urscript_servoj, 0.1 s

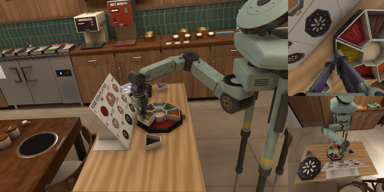R joints 62 107 -86 105 -72 91 87, 698 -70 74, -2 -2 -100, -69 -72 3, 3. Torso joints 588. Base. Camera 528 910 731, 13 -88 -46, -99 -10 -10
servoj([1.0823, 1.8733, -1.5083, 1.8295, -1.2643, 1.5847, 1.5227])
rq_move(249)
set_torso([0.588])
set_base([0.000, 0.000, 0.0000])

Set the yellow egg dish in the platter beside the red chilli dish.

servoj([1.0874, 1.8626, -1.5236, 1.8426, -1.2788, 1.5707, 1.5264])
rq_move(255)
set_base([0.000, 0.000, -0.0001])
